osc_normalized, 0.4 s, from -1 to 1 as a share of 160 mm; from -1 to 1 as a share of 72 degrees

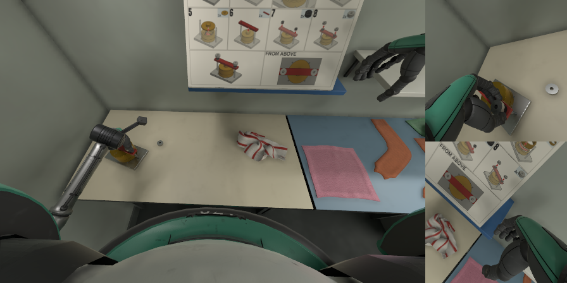R 419 -379 1193, 0 1 -100, 98 18 0, 65, tips 15 7 124, 21 86 126, 4 86 125, -13 87 122, -28 89 109. L 395 360 895, 0 0 -100, -72 -70 0, 24, tips 16 -27 125, 24 -65 125, 6 -67 125, -10 -41 66, -21 -39 60. Base. Head 2 55. Camera 79 2 1430, 55 2 -83, 4 -100 0

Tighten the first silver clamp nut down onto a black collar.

[0.000, 0.000, 0.000, 0.000, 0.000, 0.000, -0.35, 0.000, 0.000, 0.000, 0.000, 0.000, 0.000, 0.000, 0.000, 0.000, 0.000, 0.000, 0.000, 0.000, 0.000, 0.000, -0.006, -0.014, 0.000, 0.001, 0.007, -0.633, 0.87, 0.003, -0.063, -0.019, -0.008, 0.034, -0.012, 0.000, 0.033, -0.010, 0.000, 0.000, -0.026, 0.005, 0.000, -0.018, 0.000, 0.000, 0.000, 0.000, 0.000]
